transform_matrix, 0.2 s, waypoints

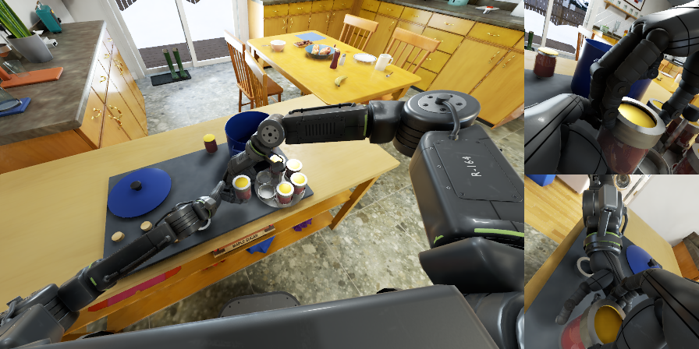R 457 14 130, 0 -1 -100, -7 100 -1, 48, tips 13 9 105, 20 70 105, 6 71 105, -8 36 47, -18 35 43. L 457 17 82, 12 -88 -45, -99 -14 0, 58, tips 13 -3 105, 20 -74 105, 5 -74 105, -8 -34 55, -18 -33 50. Base. Camera 130 -9 582, 61 -8 -79, -12 -99 0
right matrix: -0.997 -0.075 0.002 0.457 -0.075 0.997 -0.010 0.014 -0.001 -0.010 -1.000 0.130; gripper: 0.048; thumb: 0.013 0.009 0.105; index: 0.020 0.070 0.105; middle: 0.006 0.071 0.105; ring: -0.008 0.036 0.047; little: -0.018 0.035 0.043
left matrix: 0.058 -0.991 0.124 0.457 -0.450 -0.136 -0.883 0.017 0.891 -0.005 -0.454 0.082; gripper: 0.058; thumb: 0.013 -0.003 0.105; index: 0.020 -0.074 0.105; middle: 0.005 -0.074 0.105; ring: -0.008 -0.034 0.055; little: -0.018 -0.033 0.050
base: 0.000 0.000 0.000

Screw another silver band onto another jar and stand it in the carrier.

right matrix: -0.987 -0.163 0.004 0.456 -0.163 0.987 0.002 0.014 -0.004 0.002 -1.000 0.132; gripper: 0.033; thumb: 0.016 0.046 0.094; index: 0.018 0.051 0.102; middle: 0.005 0.050 0.100; ring: -0.009 0.035 0.047
left matrix: 0.038 -0.996 0.082 0.457 -0.452 -0.090 -0.888 0.019 0.891 -0.003 -0.453 0.083; gripper: 0.051; thumb: 0.013 -0.008 0.105; index: 0.020 -0.070 0.105; middle: 0.005 -0.069 0.105; ring: -0.008 -0.034 0.056; little: -0.017 -0.033 0.049
